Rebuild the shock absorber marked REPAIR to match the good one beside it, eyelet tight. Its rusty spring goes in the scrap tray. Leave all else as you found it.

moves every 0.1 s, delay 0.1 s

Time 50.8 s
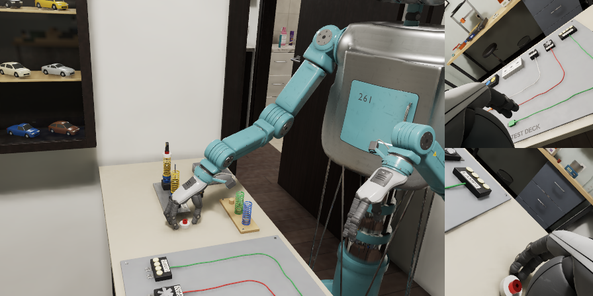C522 R484658488500600500408500461041t515519624i524575625m507575625e552598554 L589619436500600500577500564096t515512623i521394624m504394625e666611468

hold
Rt500504500i500497500m500497500
Rt500506500i500495500m500495500
Ri500495500m500495500
Rt500505500i500495500m500495500
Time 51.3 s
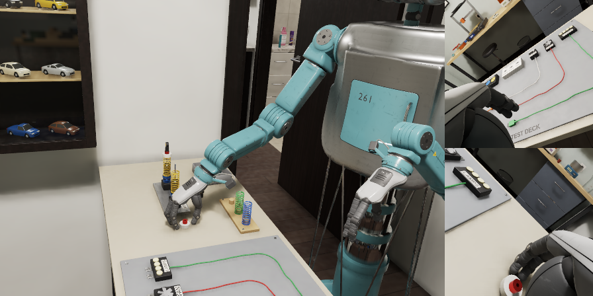C522 R484658488500600500408500461035t515522624i524572625m507572625e552598554 L589619436500600500577500564096t515512623i521394624m504394625e666611468

Rt500504500i500495500m500495500
Rt500504500i500495500m500495500
Rt500504500i499494500m500495500
Rt500501500i499499500m500499500
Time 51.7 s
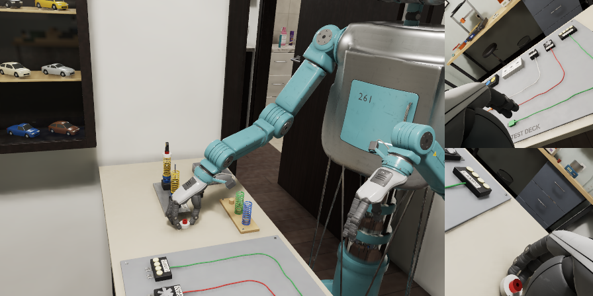C522 R484658488500600500408500461025t515527625i524566626m507566626e552598554 L589619436500600500577500564096t515512623i521394624m504394625e666611468

Rt500505499i499498499m500499499
Rt501509497i499496498m500497498
R500498500t501512497i499495498m499495498
R499487501
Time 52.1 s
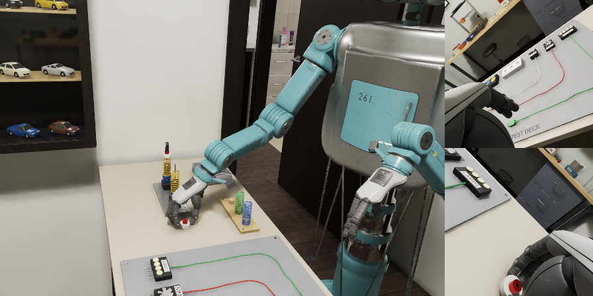C522 R484658488500600500408500461023t515527624i524565625m507565625e552598554 L589619436500600500577500564096t515512623i521394624m504394625e666611468

R498474504i500494499
R495463511
R492457518
R489456523
